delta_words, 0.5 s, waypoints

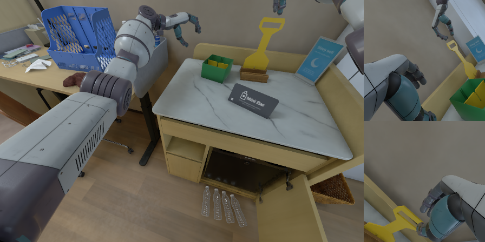R 447 129 805, 26 97 1, 19 -7 98, 24, tips 21 36 153, 30 80 155, 6 80 155. L 54 260 848, 58 76 29, -68 65 -35, 70, tips 21 -12 153, 30 -103 154, 6 -103 155. Base. Head 3 49. Camera 1348, 0 75 66, 100 0 0

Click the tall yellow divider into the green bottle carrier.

R left 2 down 61 away 10 cw 1 open 1i500500500m500500500 L right 0 close 1t500500500i500499500m500499500 B500500500
